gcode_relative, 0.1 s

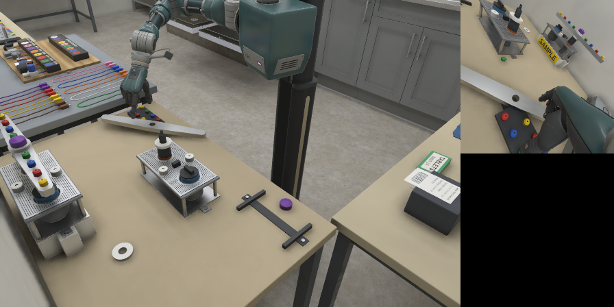R 463 -145 865, -1 -1 -100, 73 69 -1, 63, tips 15 -5 124, 15 102 125, 6 44 75, -10 41 66, -22 39 59. Base. Camera 666 937 1458, -36 -71 -60, -89 46 -1

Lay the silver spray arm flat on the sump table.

G91 G1 X16.7 Y-6.4 Z3.4 A0.0 B0.0 C1.0 S45.5
M100 (thumb) 0.1 1.6 0.3
M100 (index) 0.0 -2.7 0.2
